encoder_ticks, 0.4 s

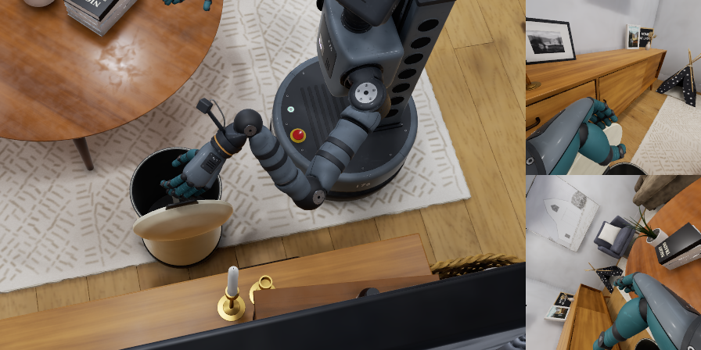R joints 53 35 -13 144 32 -95 139, 447 -117 755, 66 75 4, 74 -63 -24, 96, tips 15 -12 123, 21 106 124, 4 106 125, -13 107 122, -28 104 102. L joints 69 44 -27 104 31 -103 89, 559 282 672, 59 -28 -76, -52 -85 -9, 42, tips 15 -18 125, 21 -76 126, 4 -76 126, -12 -76 122, -27 -78 110. Torso joints 217. Camera 587 965 2254, -13 -37 -92, -97 22 5
2649,2448,1902,3688,2417,971,3626,96,15,-12,123,21,106,124,4,106,125,-13,107,122,-28,104,102,2833,2553,1741,3237,2401,878,3063,42,15,-18,125,21,-76,126,4,-76,126,-12,-76,122,-27,-78,110,217

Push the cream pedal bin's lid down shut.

2649,2448,1902,3687,2417,971,3626,96,15,-12,123,21,106,124,4,106,125,-13,107,122,-28,104,102,2749,2623,1799,3232,2401,949,3061,42,15,-18,125,21,-75,126,4,-76,126,-12,-76,121,-27,-78,110,217
